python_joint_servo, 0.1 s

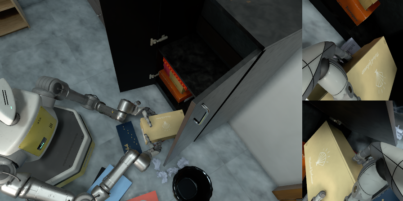R joints 67 19 -70 75 80 -39 103, 685 192 288, -33 88 -34, 74 1 -68, 104, tips 9 -9 134, 25 112 135, 6 113 135, -11 113 131. L joints 11 17 -8 116 0 -78 137, 660 314 285, 82 -44 -35, -15 -77 62, 104, tips 9 10 133, 25 -112 135, 6 -115 135, -11 -114 131. Torso joints 111. Camera 735 -185 1608, -9 43 -90, 97 25 2
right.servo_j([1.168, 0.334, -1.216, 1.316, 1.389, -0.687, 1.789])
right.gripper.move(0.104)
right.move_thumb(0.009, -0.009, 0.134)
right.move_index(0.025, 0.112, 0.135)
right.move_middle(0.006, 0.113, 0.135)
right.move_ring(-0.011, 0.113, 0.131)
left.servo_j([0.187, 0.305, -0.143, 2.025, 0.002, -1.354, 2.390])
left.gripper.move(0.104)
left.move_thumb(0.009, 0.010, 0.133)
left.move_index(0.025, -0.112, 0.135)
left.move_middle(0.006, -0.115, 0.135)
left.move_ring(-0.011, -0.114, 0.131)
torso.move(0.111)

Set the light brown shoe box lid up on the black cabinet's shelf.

right.servo_j([1.139, 0.369, -1.081, 1.342, 1.641, -0.738, 1.604])
right.gripper.move(0.098)
right.move_thumb(0.009, -0.010, 0.133)
right.move_index(0.027, 0.101, 0.138)
right.move_middle(0.007, 0.110, 0.136)
left.servo_j([0.214, 0.359, -0.121, 2.124, 0.141, -1.439, 2.319])
left.gripper.move(0.095)
left.move_index(0.025, -0.111, 0.135)
left.move_middle(0.006, -0.099, 0.137)
left.move_ring(-0.012, -0.109, 0.132)
